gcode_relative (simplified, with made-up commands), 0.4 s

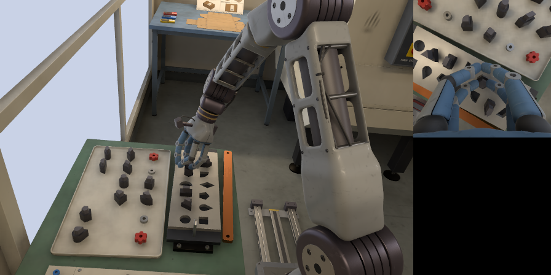R 571 -428 903, 32 19 -93, 49 -87 -1, 0, tips 19 -8 146, 18 5 146, -18 14 146, -18 -14 146. Base. Camera 576 342 1518, -7 -83 -56, -100 1 10

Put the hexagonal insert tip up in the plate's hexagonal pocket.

G91 G1 X-0.4 Y0.1 Z-7.6 A0.1 B0.2 C0.2 S0.0
